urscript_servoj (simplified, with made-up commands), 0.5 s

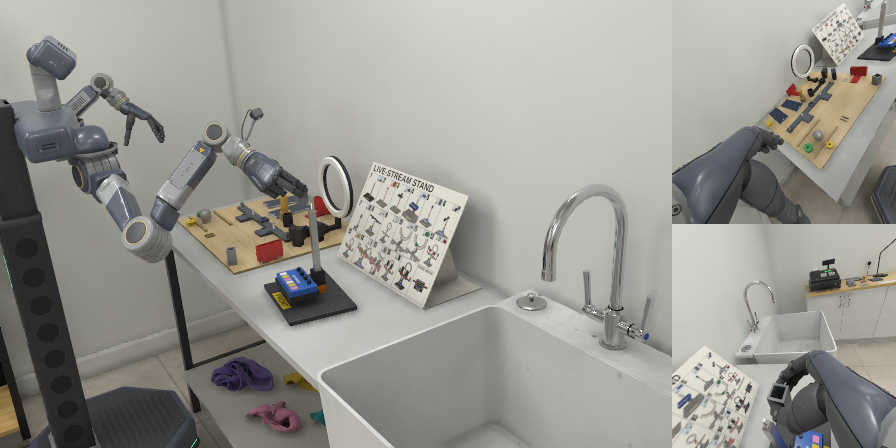R joints 80 70 -49 98 24 -93 100, 471 -594 314, 71 -13 -69, -18 -98 0, 21, tips 15 28 124, 23 64 125, 6 64 125, -10 43 56, -22 42 51. L joints 96 85 -54 110 112 -90 -2, 348 328 293, -8 -16 -98, -91 42 0, 96, tips 15 12 123, 21 -106 124, 4 -106 125, -13 -107 122, -28 -104 102. Torso joints 539. Base. Camera -235 -2038 828, 45 82 -36, 86 -51 -8
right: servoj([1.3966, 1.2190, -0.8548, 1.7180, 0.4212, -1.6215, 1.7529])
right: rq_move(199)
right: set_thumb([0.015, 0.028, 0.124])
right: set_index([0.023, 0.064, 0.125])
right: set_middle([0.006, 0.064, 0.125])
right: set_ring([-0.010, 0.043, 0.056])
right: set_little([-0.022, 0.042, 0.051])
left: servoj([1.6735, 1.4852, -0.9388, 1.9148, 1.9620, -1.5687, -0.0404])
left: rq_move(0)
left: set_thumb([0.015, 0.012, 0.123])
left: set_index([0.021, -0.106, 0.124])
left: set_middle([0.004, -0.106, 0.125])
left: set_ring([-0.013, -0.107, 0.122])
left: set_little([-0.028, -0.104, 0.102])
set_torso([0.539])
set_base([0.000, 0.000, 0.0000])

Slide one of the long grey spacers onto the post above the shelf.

right: servoj([1.3994, 1.2147, -0.8565, 1.7247, 0.4184, -1.6226, 1.7539])
right: rq_move(239)
right: set_thumb([0.017, 0.043, 0.120])
right: set_index([0.022, 0.056, 0.123])
right: set_middle([0.005, 0.057, 0.122])
right: set_ring([-0.010, 0.042, 0.056])
right: set_little([-0.021, 0.042, 0.051])
set_base([0.000, 0.000, -0.0003])
